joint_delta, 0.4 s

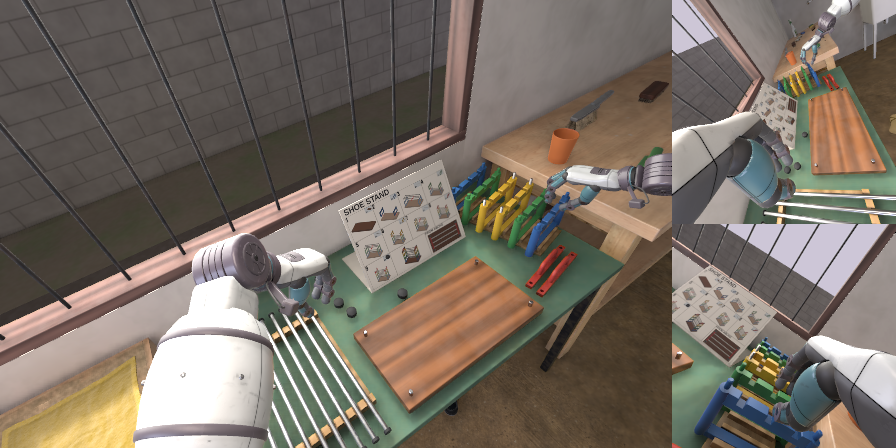R joints 4 75 -15 109 32 -18 41, 619 -475 176, 36 8 -93, 91 18 37, 22, tips 22 36 153, 34 78 155, 9 78 155. L joints 59 65 -42 104 96 -70 -35, 631 334 331, 0 0 -100, -44 90 0, 21, tips 21 -36 153, 34 -77 155, 9 -78 155. Torso joints 542. Base. Camera 211 444 918, 68 -30 -67, -51 -85 -13

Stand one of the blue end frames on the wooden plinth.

R508475487480490510480495t500503499i500499499m500499500 L444511499429586454233497t500498500i499500500m500501500 B500500500
